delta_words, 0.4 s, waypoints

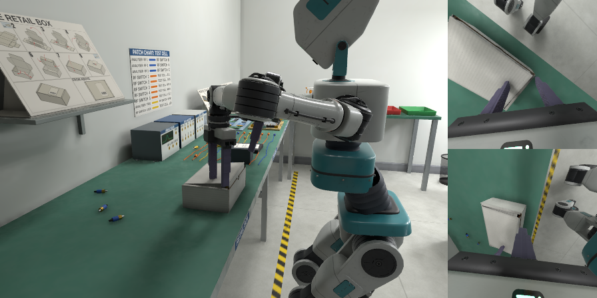R 99 306 1121, -29 92 -27, 93 21 -29, 0. L -19 355 944, -2 100 -4, 48 -3 -88, 71. Base. Camera 461, 0 26 96, 100 1 0

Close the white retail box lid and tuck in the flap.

R right 9 up 7 away 29 tipaway 0 L right 5 down 14 near 6 tipaway 0 close 1 B500500500
